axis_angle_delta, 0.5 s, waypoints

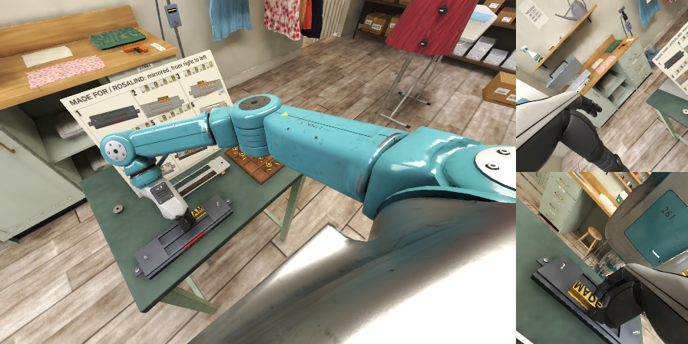R 410 -27 38, -2 3 -100, -100 -8 2, 14, tips 15 32 124, 24 61 125, 6 61 125. L 504 353 420, 0 0 -100, -100 0 0, 96, tips 15 12 123, 21 -106 124, 4 -106 125. Base. Head -38 52. Camera 120 -46 519, 49 -38 -79, -61 -79 0

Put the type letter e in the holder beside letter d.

right position: 0.0 -0.1 0.2; gripper: 1.8; thumb: 0.0 -0.3 0.0; index: 0.0 0.2 0.0; middle: 0.0 0.1 0.0
left position: 0.0 0.0 0.0
base: 0.0 0.0 0.0
head: 0.1 0.0
